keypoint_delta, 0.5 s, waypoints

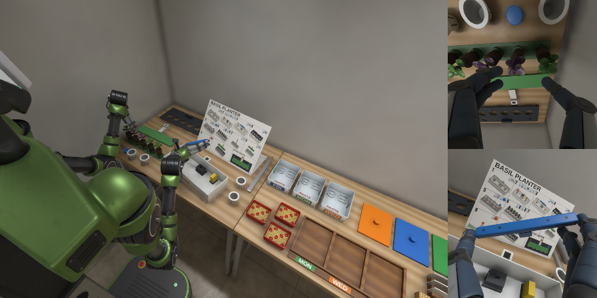R -117 758 794, 60 13 79, 72 -52 -46, 126, tips 0 -82 141, 12 84 140, -12 64 149. L -542 821 1016, 10 99 10, -75 0 66, 60, tips 0 39 145, 12 -38 146, -12 -38 146. Base. Camera 976, 2 71 71, 100 -2 0

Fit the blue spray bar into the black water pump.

R499541508502507494511603458t500513505i500474509m500500500 L500500500
